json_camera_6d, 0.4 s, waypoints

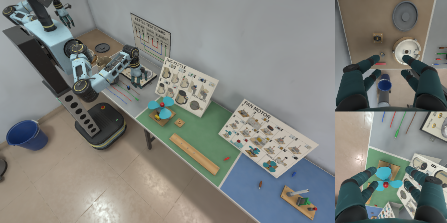R -171 -187 1040, 12 59 80, 35 -77 53, 59, tips 18 -38 131, 19 38 131, -19 38 131, -19 -38 131. L -828 -733 1366, 6 54 84, 77 51 -39, 46, tips 19 31 131, 19 -31 131, -19 -31 131, -19 31 131. Base. Camera 1020, 2 -56 -83
{"right": {"position": [-0.171, -0.187, 1.040], "rotation": [-0.929, -0.220, 0.299, 0.353, -0.774, 0.526], "gripper": 0.059, "thumb": [0.018, -0.038, 0.131], "index": [0.019, 0.038, 0.131], "middle": [-0.019, 0.038, 0.131], "ring": [-0.019, -0.038, 0.131]}, "left": {"position": [-0.828, -0.733, 1.366], "rotation": [0.640, -0.665, 0.385, 0.766, 0.514, -0.386], "gripper": 0.046, "thumb": [0.019, 0.031, 0.131], "index": [0.019, -0.031, 0.131], "middle": [-0.019, -0.031, 0.131], "ring": [-0.019, 0.031, 0.131]}, "base": [0.000, 0.000, 0.000]}

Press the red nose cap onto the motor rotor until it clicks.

{"right": {"position": [-0.182, -0.189, 1.047], "rotation": [-0.927, -0.243, 0.286, 0.364, -0.771, 0.522], "gripper": 0.060, "thumb": [0.018, -0.038, 0.131], "index": [0.019, 0.038, 0.131], "middle": [-0.019, 0.038, 0.131], "ring": [-0.019, -0.038, 0.131]}, "left": {"position": [-0.828, -0.732, 1.366], "rotation": [0.640, -0.665, 0.385, 0.766, 0.514, -0.386], "gripper": 0.046, "thumb": [0.019, 0.031, 0.131], "index": [0.019, -0.031, 0.131], "middle": [-0.019, -0.031, 0.131], "ring": [-0.019, 0.031, 0.131]}, "base": [0.000, 0.000, 0.000]}
